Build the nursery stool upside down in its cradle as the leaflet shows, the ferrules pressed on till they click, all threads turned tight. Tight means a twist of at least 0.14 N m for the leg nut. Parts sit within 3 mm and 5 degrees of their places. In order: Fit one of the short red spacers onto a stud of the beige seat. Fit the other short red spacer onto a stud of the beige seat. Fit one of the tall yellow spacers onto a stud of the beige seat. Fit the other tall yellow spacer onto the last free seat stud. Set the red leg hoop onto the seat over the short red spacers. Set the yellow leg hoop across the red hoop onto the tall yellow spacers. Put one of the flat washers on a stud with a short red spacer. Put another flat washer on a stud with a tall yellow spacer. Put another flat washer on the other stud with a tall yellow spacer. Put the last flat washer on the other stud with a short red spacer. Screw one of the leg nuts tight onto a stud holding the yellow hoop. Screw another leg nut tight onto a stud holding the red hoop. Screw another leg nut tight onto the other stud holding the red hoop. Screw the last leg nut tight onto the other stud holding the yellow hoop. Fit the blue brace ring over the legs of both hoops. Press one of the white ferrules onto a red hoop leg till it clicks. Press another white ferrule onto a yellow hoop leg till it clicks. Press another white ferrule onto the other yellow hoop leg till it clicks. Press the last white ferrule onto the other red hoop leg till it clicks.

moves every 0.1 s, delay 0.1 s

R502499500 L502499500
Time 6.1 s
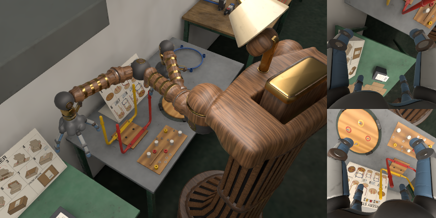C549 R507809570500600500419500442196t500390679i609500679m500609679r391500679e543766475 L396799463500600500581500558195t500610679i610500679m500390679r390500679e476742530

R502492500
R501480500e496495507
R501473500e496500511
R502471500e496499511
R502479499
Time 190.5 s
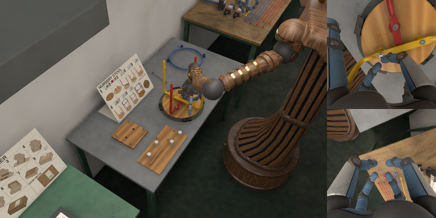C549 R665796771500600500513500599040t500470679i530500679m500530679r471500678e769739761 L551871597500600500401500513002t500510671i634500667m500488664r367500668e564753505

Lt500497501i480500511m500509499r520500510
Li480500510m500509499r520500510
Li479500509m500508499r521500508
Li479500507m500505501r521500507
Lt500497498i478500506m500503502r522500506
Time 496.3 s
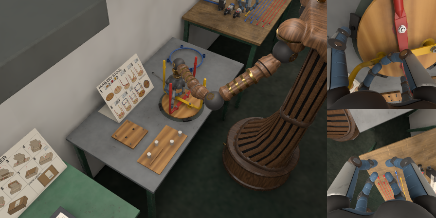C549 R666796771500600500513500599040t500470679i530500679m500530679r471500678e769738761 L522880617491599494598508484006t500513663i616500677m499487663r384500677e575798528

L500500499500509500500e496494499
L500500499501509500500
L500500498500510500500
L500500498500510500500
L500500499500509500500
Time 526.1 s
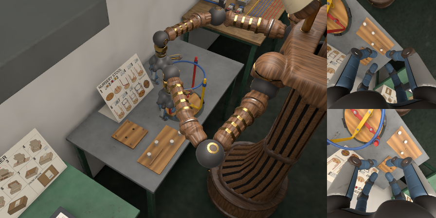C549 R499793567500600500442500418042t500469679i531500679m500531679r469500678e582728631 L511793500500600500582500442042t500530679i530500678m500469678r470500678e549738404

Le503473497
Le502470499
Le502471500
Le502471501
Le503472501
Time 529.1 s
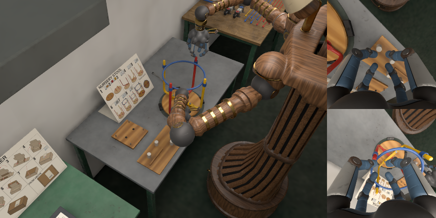C549 R559794633499600500442500418040t500470679i530500679m500530679r470500679e644732695 L530865534501600500581499441040t500530679i530500678m500470679r470500679e524755438

R539500541e549503514 L504513504500500501500
R538500541e549503511 L502503501
R537500540e548503508
R537500540e550501506
R538501540
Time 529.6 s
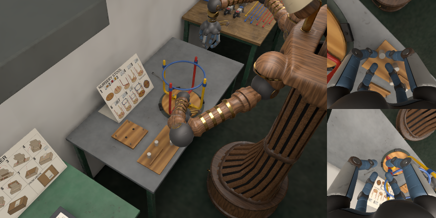C549 R580794656499600500443500418040t500470679i530500679m500530679r470500679e673733703 L531872537500600500581500441040t500530679i530500678m500470679r470500679e524760441

R538501540
R537500540
R537499540e545500496
R537500540e544497494
R537500539
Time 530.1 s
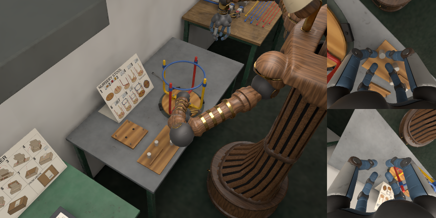C549 R601795679500600500443500418040t500470679i530500679m500530679r470500679e702735702 L531872537500600500581500441040t500530679i530500678m500470679r470500679e524760441

R536500539
R535500537
R529500531e526500492
R521500523e518498494
R511499511e507497498
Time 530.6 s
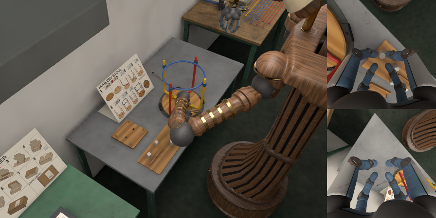C549 R620795700500600499442499418040t500470679i530500679m500530679r470500679e724736697 L532872537500600500581500441040t500530679i530500678m500470679r470500679e524760441

R504499502
hold
hold
hold
hold
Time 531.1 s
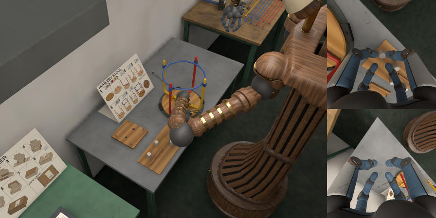C549 R622795703500600500442500418040t500470679i530500679m500530679r470500679e726736696 L531872537500600500581500441040t500530679i530500678m500470679r470500679e523760441

R500499498 L500500499
R499499496 L499500498
hold
hold
hold
L500508498
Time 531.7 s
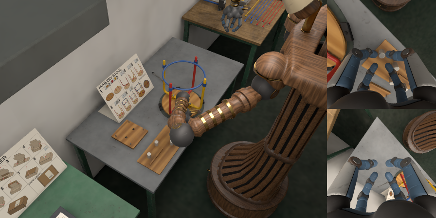C549 R622795702500600500442500418040t500470679i530500679m500530679r470500679e726736696 L531872537500600500581500441040t500530679i530500678m500470679r470500679e524760441

L500517498
L500521498
L500521499
L500516499
L501510499
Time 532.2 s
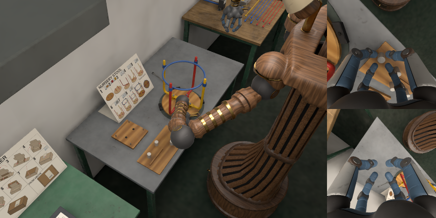C549 R622795702500600500442500418040t500470679i530500679m500530679r470500679e726736696 L531881536500600500581500441040t500530679i530500678m500470679r470500679e525766442

L501505499
hold
hold
hold
Lt500495500i496500500m500505500r505500500
hold
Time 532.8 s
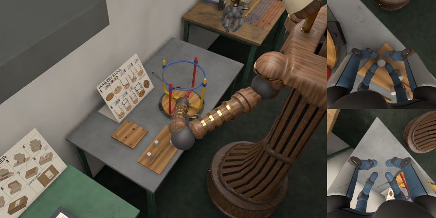C549 R622795702500600500442500418040t500470679i530500679m500530679r470500679e726736696 L531884536500600500581500441039t500529679i530500679m500470679r471500679e525768442

Lt500495500i496500500m500505500r505500500
Lt500495500i495500500m500506500r505500500
Lt500495500m500505500r505500500
Lt500495500i495500500m500506500r505500500
Lt500495500i495500500m500506500r505500500
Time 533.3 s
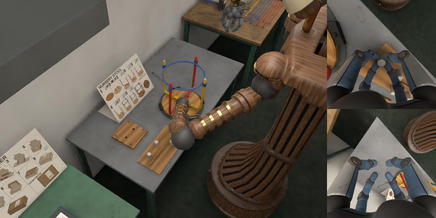C549 R622795702500600500442500418040t500470679i530500679m500530679r470500679e726736696 L531884536500600500581500441023t500521679i523500679m500478680r478500679e525768442

Lt500500499i495500500m500501499r501500500
Lt500493496i492500496m500511494r510500495
Lt500480488i474500483m500530481r528500482
Lt500469480i460500469m500543468r542500468
Lt500475485i467499477m499536475r535500476
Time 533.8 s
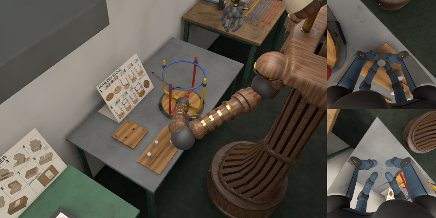C549 R622795702500600500442500418040t500470679i530500679m500530679r470500679e726736696 L531884536500600500581500441018t500519678i519501678m501481679r481499678e525768442

L501493499t500476485r533501477e498494501
L501481499i467498477r533502477e496486499
L503468501m497536475e495481498
L507458504e494478499
L510452508t500475484i465498475m497538473r535503475e492476502
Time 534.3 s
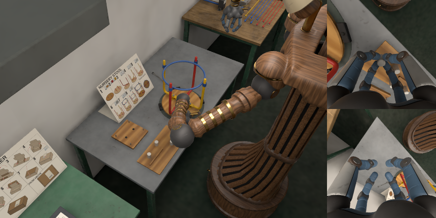C549 R622795702500600500442500418040t500470679i530500679m500530679r470500679e726735696 L532874537500600500581500441017t500518678i519501678m501481679r482499678e524763441

L514450510t500472481i461498470m497542468r539503470e491476506
L517451512t500469477i457498465m497545463r543503465e491479509
L518451514t500467476i456498463m497547461r544502463e490479512
L519452514e489477515
R500499499 L519452514t500468477r544503463
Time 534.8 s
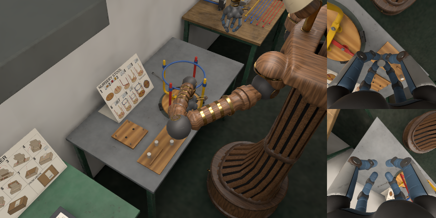C549 R622795702500600500442500418040t500470679i530500679m500530679r470500679e726735696 L540846543500600500581500441017t500517678i519501678m501481679r482499678e520750444

L519452514
L518452515e490477520
L518453517e490477526
L517454521e489477529
Re497502501 L516457527e489479536
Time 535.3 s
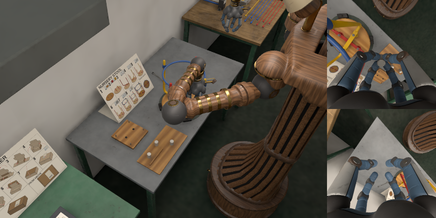C549 R622795703500600500442500418040t500470679i530500679m500530679r470500679e726735696 L550820552500600500581500441017t500518678i519501678m501481679r482499678e515736454

L515461532e489479541
L513465538
L510471543
L507477546
L505483549e498493554
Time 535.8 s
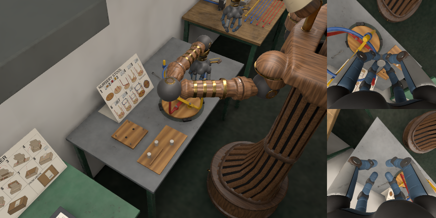C549 R622796703500600500442500418040t500470679i530500679m500530679r470500679e726735696 L556801573500600500581500441017t500518678i519501678m501481679r482499678e509725477

L503489551e500495552
L501494551i456497463m496547461r544504463e503498551
L499498551e505501549
L499500551e507504548
L499500552e509505547
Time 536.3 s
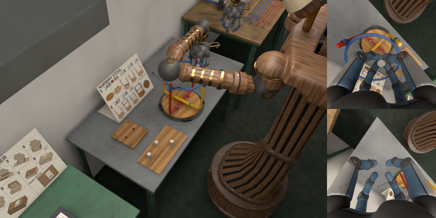C549 R622796703500600500442500418040t500470679i530500679m500530679r470500679e726735696 L557797602501600499581499441017t500518678i518500678m500481679r482500678e510723506

L499499552e511503545
L500499551e514502546
L502498550e516502545
L505497543e516500539
L508498531
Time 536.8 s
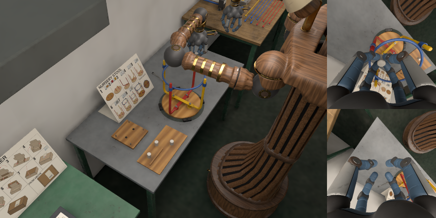C549 R622796703500600500442500418040t500470679i530500679m500530679r470500679e726735696 L557796632501600499581498441017t500518678i518500678m500481679r482500678e517724533

L507498518
hold
L500499499
hold
L501500498501500500500
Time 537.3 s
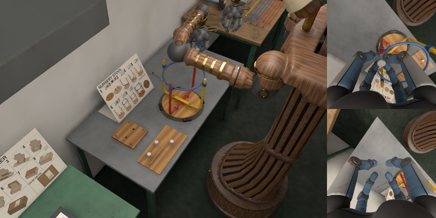C549 R622795702500600500442500418040t500470679i530500679m500530679r470500679e726735696 L559796639500600500581500441017t500518678i518500678m500481679r482500678e521724541

hold
hold
L499506498
L498513498
L499515497
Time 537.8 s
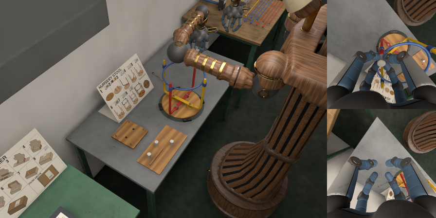C549 R622796703500600500442500418040t500470679i530500679m500530679r470500679e726735696 L559798639500600500581500441017t500518678i518500678m500481679r482500678e521725541

L500512498
L500509498
L500507498
hold
hold
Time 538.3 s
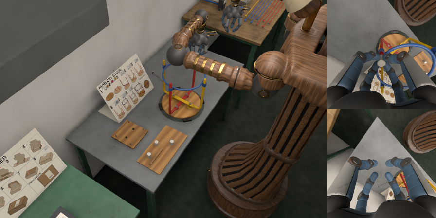C549 R622796703500600500442500418040t500470679i530500679m500530679r470500679e726735696 L559804638500600500581500441017t500518678i518500678m500481679r482500678e521729541

hold
L501509499e501503502
L501516499
L501516499
L501512499
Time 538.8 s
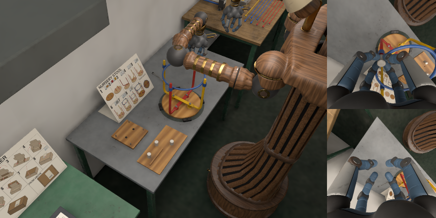C549 R622796703500600500442500418040t500470679i530500679m500530679r470500679e726735696 L559808638500600500581500441017t500517678i518500677m500481679r482500678e521730541

L501510499
L501509498
L501510498t500468476i457500464m500547461r545500462
hold
hold
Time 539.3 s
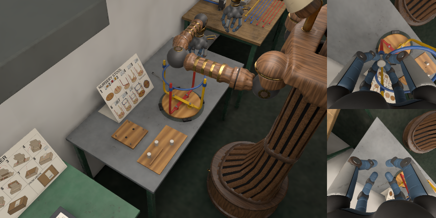C549 R622795702500600500442500418040t500470679i530500679m500530679r470500679e726735696 L559811638500600501581500441017t500517678i518500677m500481679r482499678e521732541

hold
hold
L501505499
L500502499
L500500499
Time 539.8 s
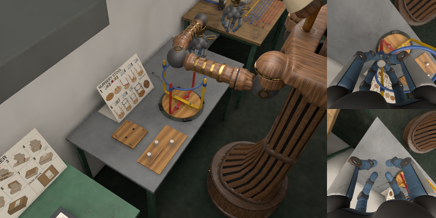C549 R622796702500600500442500418040t500470679i530500679m500530679r470500679e726736696 L559811638500600500581500441017t500517678i518500677m501481679r482499678e521732541

L501497498
L501497498
hold
hold
Lt500483490i475500485m500527484r525501484
Lt500501500i499500500m500501500r501500500
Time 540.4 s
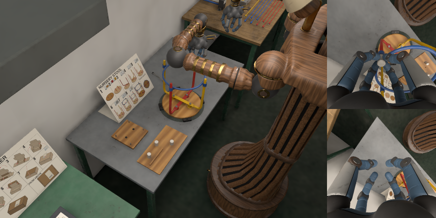C549 R622795703500600500442500418040t500470679i530500679m500530679r470500679e726735696 L559810638500600500581500441017t500517678i519500677m501481679r482499678e521732541

Li501500500m500499500r499500500
Lt500501499i501500499m500499499r499500499
Lt500501499i501500499m500499499r499500499
Lt500502499i501500499m500498499r499500499
Lt500509500i509499500m499491499r492500500
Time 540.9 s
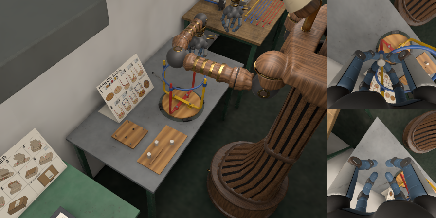C549 R622796703500600500442500418040t500470679i530500679m500530679r470500679e726735696 L559810639500600500581500441023t500521678i522501678m501478679r479499678e521732541

Lt500508501m499492500r491501501
Li506500501r493501501
Li502500501
L500495499e502496504
Re496500501 L501487499e502491503
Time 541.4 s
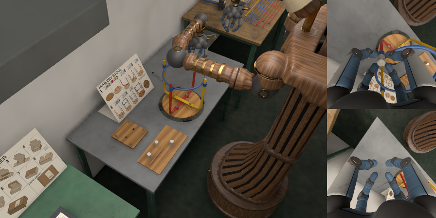C549 R622796703500600500442500418040t500470679i530500679m500530679r470500679e726735696 L559810638500600500581500441039t500529679i530500679m500470679r470500679e521732541

L501482498
L500480497
L499479493
L498480486
L496486476e492492482
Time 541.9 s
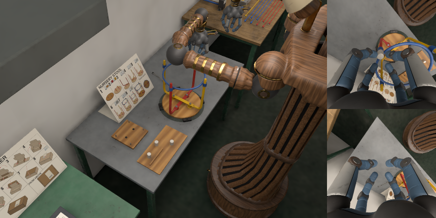C549 R622796703500600500442500418040t500470679i530500679m500530679r470500679e726735696 L559800637500600500581500441040t500529679i530500679m500470679r470500679e520727540

L494494463e488496472
L490500453e485499461
L489503448e485502455
L488504446e487502453
L488505446e489502451
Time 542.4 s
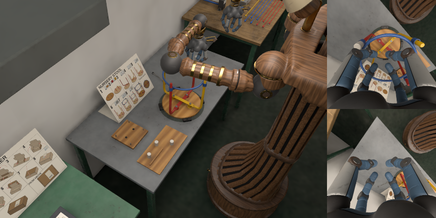C549 R622795702500600500442500418040t500470679i530500679m500530679r470500679e726735696 L554798614500600501581501441040t500529679i530500679m500470679r470500679e513724520

L488506446
L488506446
L488505446e497503448
L488505446e500502447
L488507446e504503448
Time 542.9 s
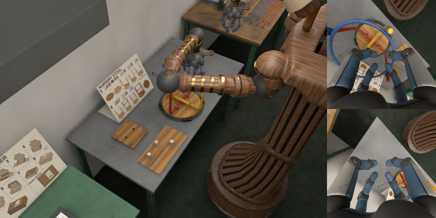C549 R622795703500600500442500418040t500470679i530500679m500530679r470500679e726735696 L547801585500600501581501441040t500529679i530500679m500470679r470500679e509726490

L488509447e507504447
L487511448e510506447
L486514449e512507447
Re497501501 L485520451e515510448
Re498504501 L485525453e517512453
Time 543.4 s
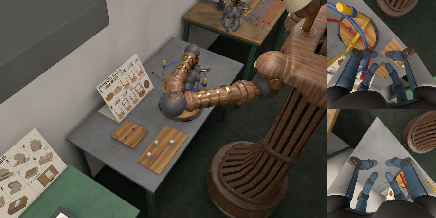C549 R622795703500600500442500418040t500470679i530500679m500530679r470500679e726735696 L539808556500600501581500441040t500529679i530500679m500470679r470500679e513728458

L485530457e517515458
L484532461
L484538466
L484541471
L485545475e512519484
